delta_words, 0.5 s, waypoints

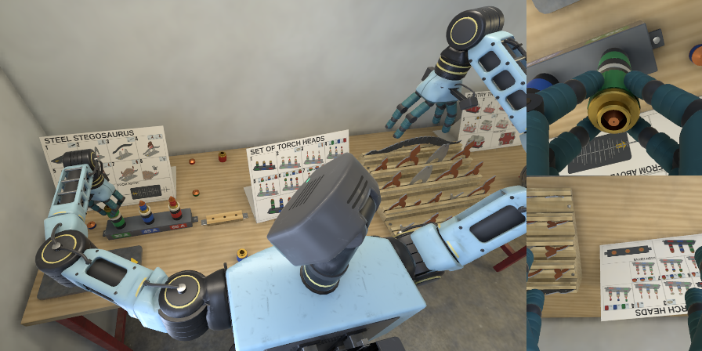R 396 390 539, 0 100 0, -98 0 -21, 112, tips 19 -66 131, 19 66 131, -19 66 131, -19 -66 131. L -479 780 544, 1 100 0, -99 1 14, 13, tips 19 14 130, 19 -15 131, -19 -15 130, -19 15 130. Base. Camera 922, 3 74 68, 100 -5 0

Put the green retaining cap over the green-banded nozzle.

R right 0 L down 2 cw 65 close 13t499489496i501519492m501518492r501483492 B500500500
